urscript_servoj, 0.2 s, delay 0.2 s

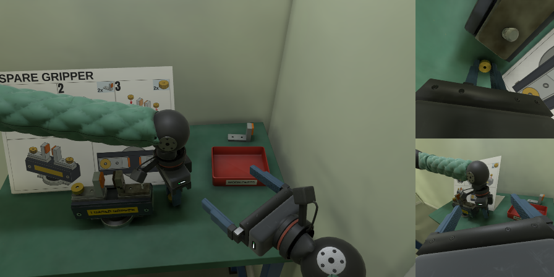R joints -21 15 11 125 90 -52 110, 552 -247 1076, 66 75 -7, 75 -66 4, 110. L joints 60 18 -94 93 60 -79 26, 652 -101 900, -1 0 -100, 79 61 -1, 25. Torso joints 945. Camera 160 -253 1539, 74 10 -66, 15 -99 2
servoj([-0.3654, 0.2548, 0.1929, 2.1825, 1.5780, -0.9146, 1.9245]) # right
rq_move(0) # right
servoj([1.0408, 0.3087, -1.6404, 1.6181, 1.0498, -1.3807, 0.4594]) # left
rq_move(198) # left
set_torso([0.945])

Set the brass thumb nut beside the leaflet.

servoj([1.0409, 0.3055, -1.6483, 1.6098, 1.0512, -1.3737, 0.4180]) # left
rq_move(158) # left
